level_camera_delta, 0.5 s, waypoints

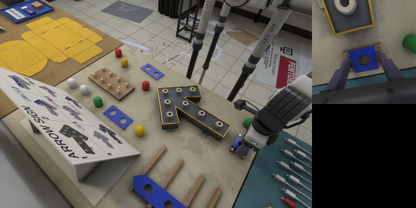R 313 521 232, 0 100 0, 63 0 78, 63. Base. Camera 548, 3 80 60, 100 -4 0

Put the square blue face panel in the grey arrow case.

R498485502500498500478
